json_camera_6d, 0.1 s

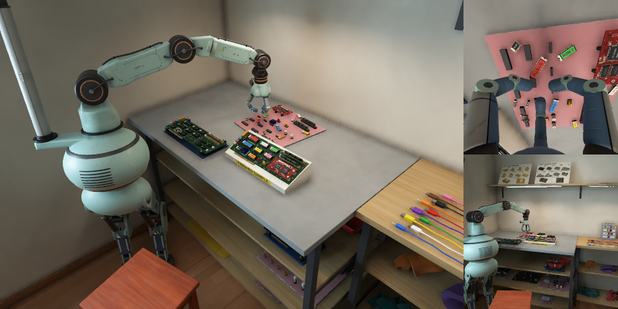R 140 -204 1616, 6 83 55, 99 0 -10, 29, tips 0 -23 133, 19 11 132, -19 11 132. Base. Camera 805, -6 -83 -55
{"arm": {"position": [0.140, -0.204, 1.616], "rotation": [0.083, -0.558, 0.826, 0.995, -0.002, -0.101], "gripper": 0.029, "thumb": [0.000, -0.023, 0.133], "index": [0.019, 0.011, 0.132], "middle": [-0.019, 0.011, 0.132]}, "base": [0.000, 0.000, 0.000]}

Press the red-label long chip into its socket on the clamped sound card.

{"arm": {"position": [0.138, -0.191, 1.632], "rotation": [0.092, -0.558, 0.825, 0.994, 0.003, -0.109], "gripper": 0.028, "thumb": [0.000, -0.023, 0.133], "index": [0.019, 0.011, 0.132], "middle": [-0.019, 0.011, 0.132]}, "base": [0.000, 0.000, 0.000]}
